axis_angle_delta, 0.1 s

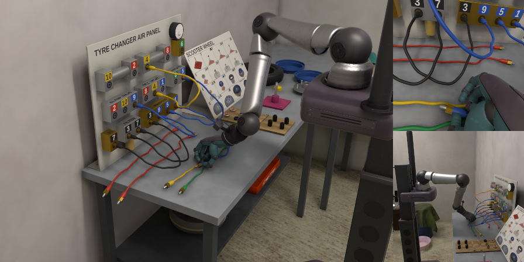R 484 118 802, 20 43 -88, 91 -42 0, 11, tips 18 28 106, 17 66 108, 6 43 74, -10 40 66, -21 39 59. Base. Camera -173 1310 1616, 44 -78 -45, -87 -50 1

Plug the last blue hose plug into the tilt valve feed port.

position: 0.0 0.0 -0.3; gripper: 1.1; thumb: 0.0 0.0 0.0; index: 0.0 0.0 0.0; middle: 0.0 0.0 0.0; ring: 0.0 0.0 0.0; little: 0.0 0.0 -0.1
base: 0.0 0.0 0.0
